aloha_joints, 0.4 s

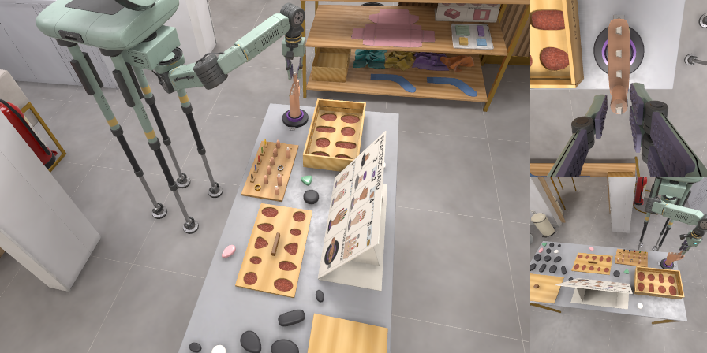R joints 27 116 -80 86 -64 101 142, 711 184 215, 0 0 -100, -98 -21 0, 24. Torso joints 612. Base. Camera 1274 -1027 1125, -36 55 -75, 89 44 -10
[0.478, 2.028, -1.388, 1.500, -1.118, 1.762, 2.472, 0.20, 0.612, 0.000, 0.000, 0.000]

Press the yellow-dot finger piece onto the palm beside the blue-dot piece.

[0.491, 2.080, -1.349, 1.411, -1.084, 1.836, 2.408, 0.25, 0.612, 0.000, 0.000, 0.000]
